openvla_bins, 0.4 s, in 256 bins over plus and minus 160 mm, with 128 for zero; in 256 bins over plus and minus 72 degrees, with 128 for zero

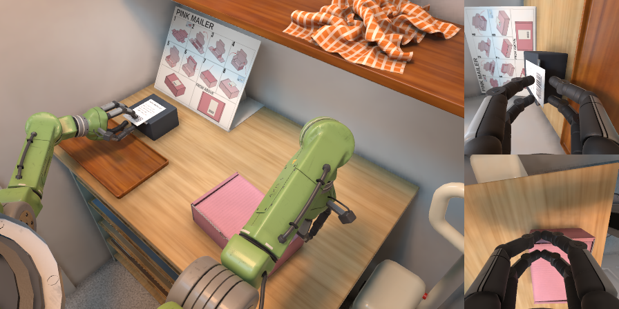R 157 158 764, 1 71 71, -74 48 -47, 0, tips 18 -6 146, 18 6 146, -18 5 146, -18 -8 146. L -317 -106 1087, 61 -18 77, -28 86 42, 22, tips 18 19 147, 18 -19 147, -18 -19 146, -18 19 147. Base. Camera 1580, 0 -70 -71

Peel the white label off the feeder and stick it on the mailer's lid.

128 128 128 128 128 128 0 128 128 128 128 128 128 128 128 128 128 128 128 131 127 133 128 128 128 43 128 127 128 128 129 128 128 129 128 128 127 128 128 128 128
